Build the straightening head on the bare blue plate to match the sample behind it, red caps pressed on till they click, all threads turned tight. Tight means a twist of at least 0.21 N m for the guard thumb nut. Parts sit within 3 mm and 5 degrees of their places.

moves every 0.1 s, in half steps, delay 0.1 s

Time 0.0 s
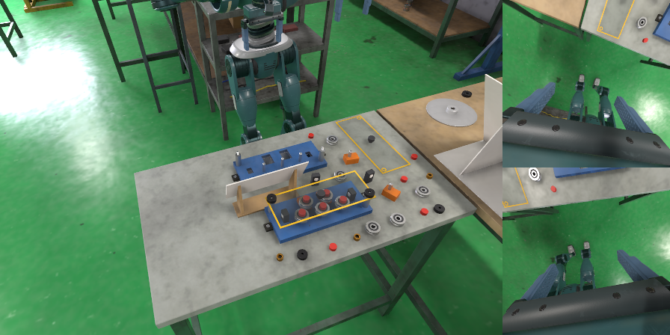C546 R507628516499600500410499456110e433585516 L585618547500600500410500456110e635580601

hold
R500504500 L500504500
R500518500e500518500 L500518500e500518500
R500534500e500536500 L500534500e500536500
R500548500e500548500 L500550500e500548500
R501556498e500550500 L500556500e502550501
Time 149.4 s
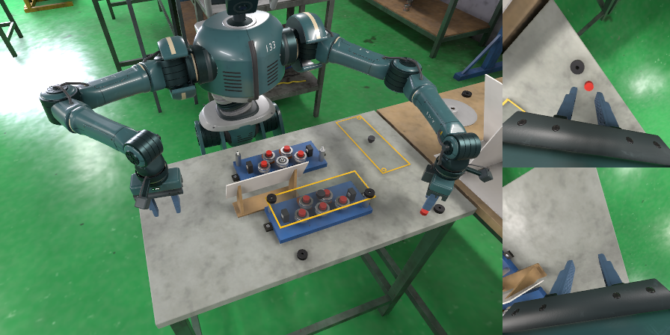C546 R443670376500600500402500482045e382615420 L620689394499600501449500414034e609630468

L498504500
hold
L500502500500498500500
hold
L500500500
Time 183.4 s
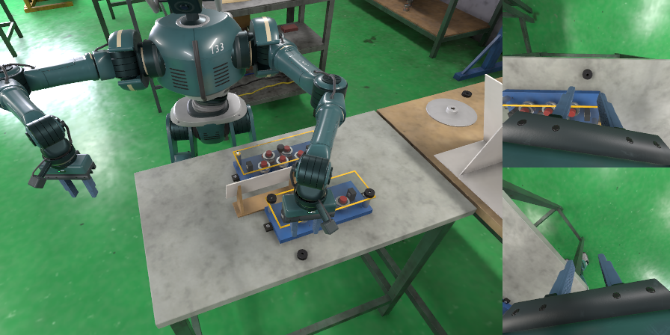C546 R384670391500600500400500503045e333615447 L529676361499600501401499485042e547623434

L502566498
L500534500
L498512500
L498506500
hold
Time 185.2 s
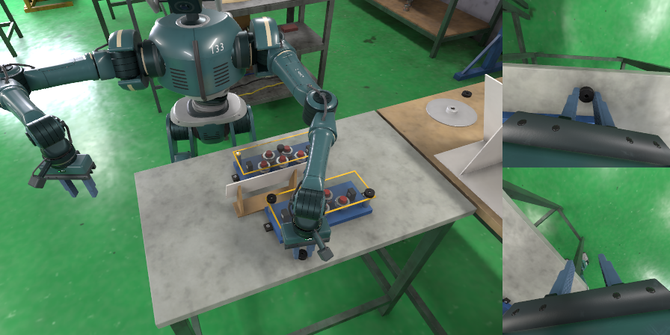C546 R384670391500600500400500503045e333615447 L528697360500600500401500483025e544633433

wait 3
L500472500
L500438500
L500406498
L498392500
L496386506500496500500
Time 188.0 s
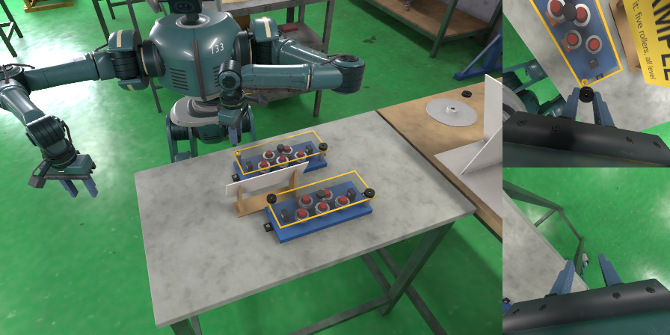C546 R384670391500600500400500503045e333615447 L484668442500600500465500406025e560614443

L500532500
L500510500
L500504500500494500500
L500502500500462500500
L500500500500426500500
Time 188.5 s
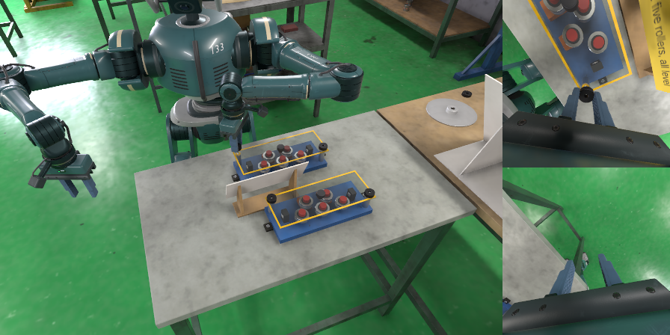C546 R384670391500600500400500503045e333615447 L484674442500600500469500405025e560619442

L500498500498406500500e498490500
L500498500498402500500
L500500500500404500500
L500502500500404500500
L500500498500402500500e498494500
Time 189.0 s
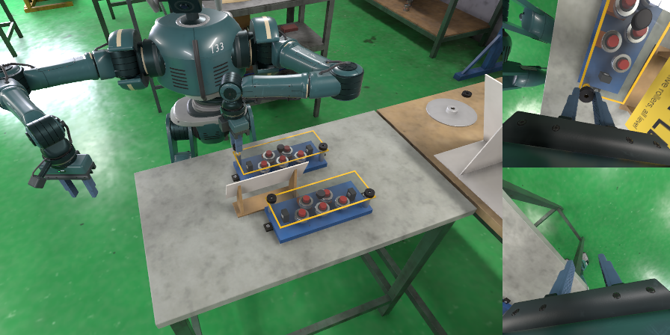C546 R384670391500600500400500503045e333615447 L484674442500600500557500418025e560618442

L500500500498402500500
L500498500498402500500
L500498500500402500500e498492500
L500500500500402500500
L500500500500410500500
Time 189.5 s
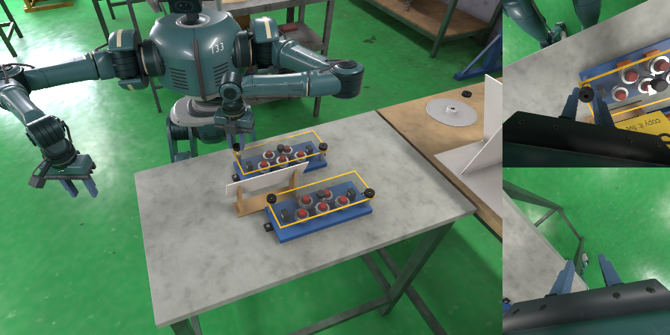C546 R384670391500600500400500503045e333615447 L484674442500600500598500483025e560617442

L500500500500442500500
hold
L500500500500496500500
hold
hold
L500504502
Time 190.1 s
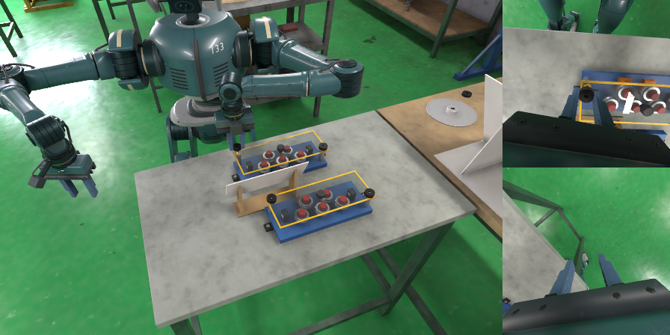C546 R384670391500600500400500503045e333615447 L484674442500600500599500517025e560616442

L502510502
L502514502
L502516502
L500516500
L500514500500502500500
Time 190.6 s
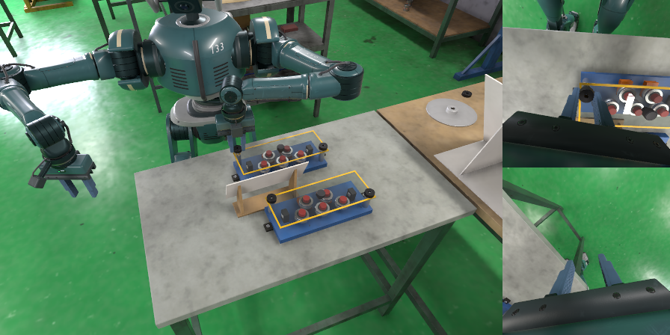C546 R384670391500600500400500503045e333615447 L485677442500600500599500517025e560618442

L500510500500514500500
L500506500500534500500e500496500
L500502500500568500504
L500502500500590500500
L500502500500568500500
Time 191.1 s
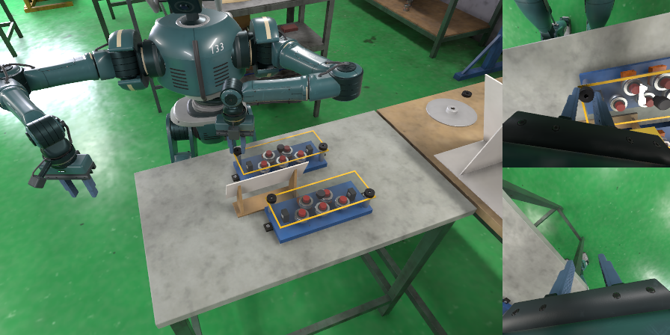C546 R384670391500600500400500503045e333615447 L485679442500600500599500483025e560618442

L500502500500530500500
hold
hold
hold
hold
L500502500500544500500
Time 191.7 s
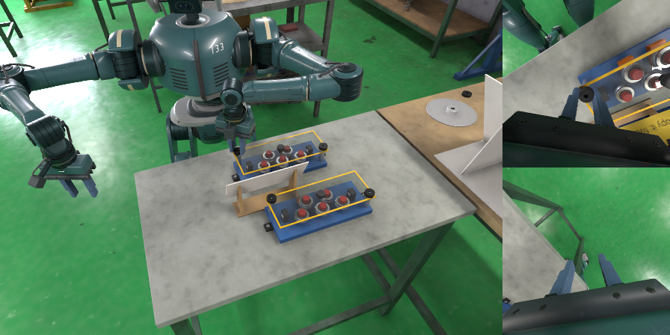C546 R384670391500600500400500503045e333615447 L485679442500600500593500462025e560619442

L500502500500590500500
L500502500500614500500
L502502500500616498500e502494500
L502502500500616498500
L502502500502616498500
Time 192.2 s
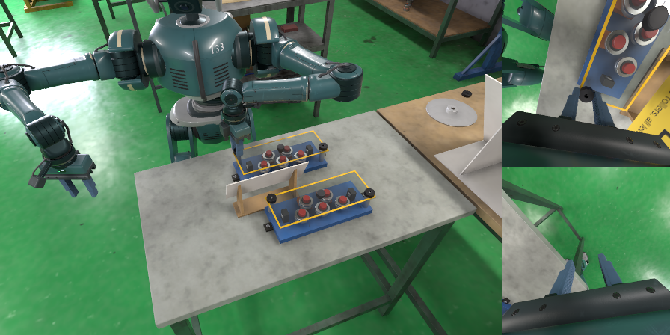C546 R384670391500600500400500503045e333615447 L484679442500600500527500404025e560618442

L502502500502616500500
L502502500500616500500
L502502500500616500500e502498502
L502502498502616498500
L502502498500616498500
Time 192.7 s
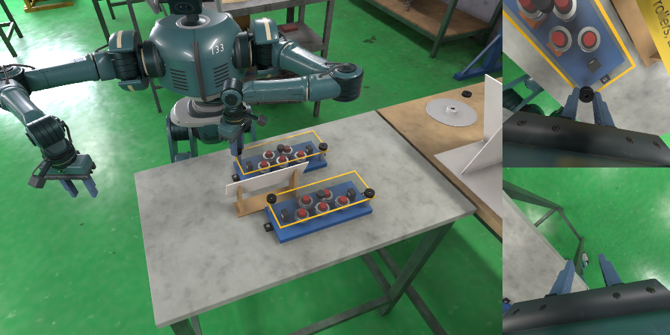C546 R384670391500600500400500503045e333616447 L485679442499600500438500421025e560619442

L502502498500616500500
L502502498500616500500e500498500
L502502498500614500500
L500502498500614500500
L500502498500614498500
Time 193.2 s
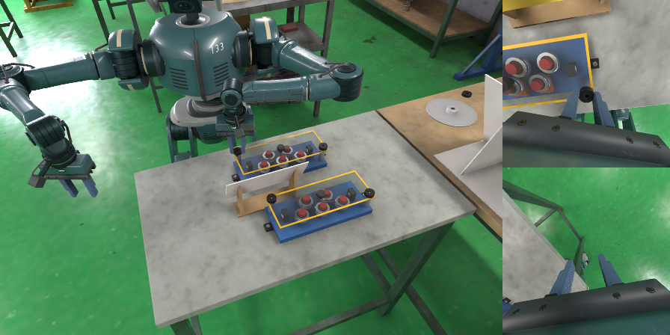C546 R384669391500600500400500503045e333615447 L485679442500600500401500512025e560619442

L500502498500616500500
L500502498502616500500e500496500
L500502498500616498500
L500502498500610500500
L500502498500570500500
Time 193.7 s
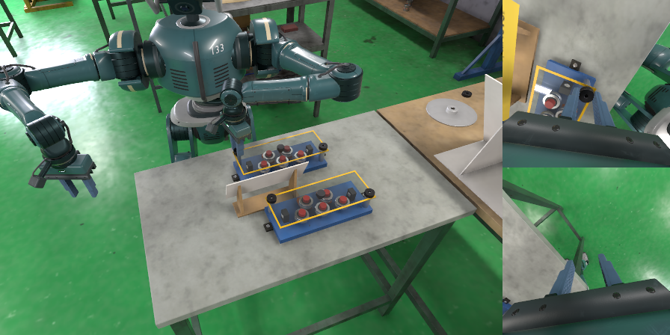C546 R384670391500600500400500503045e333616447 L485679442500600500459500591025e560619442

L500502498500528500500
hold
hold
L500502498500498500513
hold
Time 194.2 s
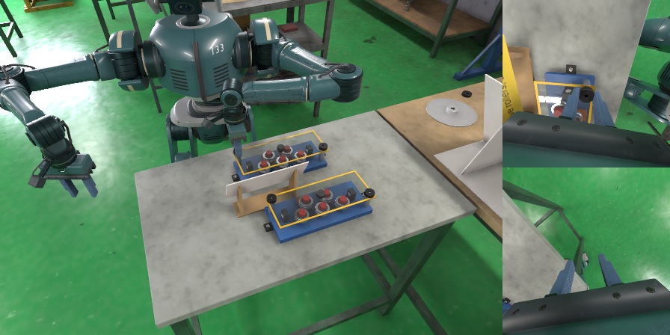C546 R384669391500600500400500503045e333616447 L485679442500600500480500598025e560619442

hold
hold
L500494502
L504472502500498500500
L512450500500494500500
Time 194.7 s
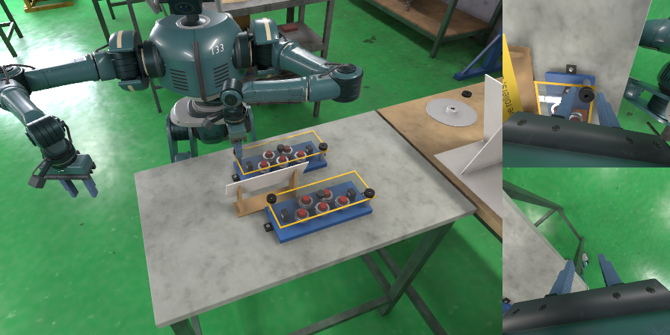C546 R384670391500600500400500503045e333616447 L485679442500600500479500598038e560619442

L536452501500482500500
L560468505500468500500
L574484507500462500500e565492569
L574494507500462500500e563494575
L574496507500462500500e557504579
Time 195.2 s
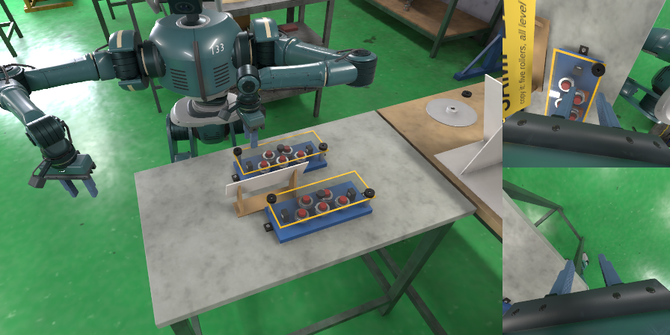C546 R384669391500600500400500503045e333616447 L498670443500600500458500591038e571615453

L574498507502462500500e551512581
L574498507502462498500e545506581
L574498505500462498500
L572496505500462500500
L574496507500462500500
